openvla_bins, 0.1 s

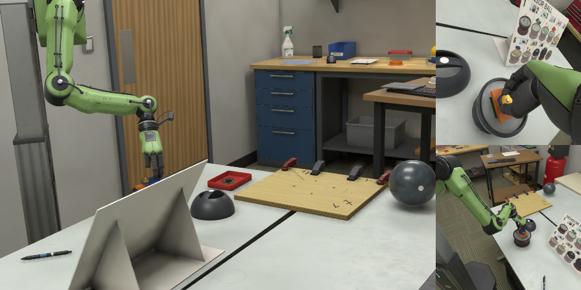R -197 90 1914, 4 95 30, 17 29 -94, 16, tips 14 30 124, 24 60 125, 6 63 125, -10 42 56. Base. Camera 1446, -5 -97 -25

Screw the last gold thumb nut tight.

128 128 128 128 128 128 8 128 120 130 129 130 128 128 131 130 128 127 129 128 128 128
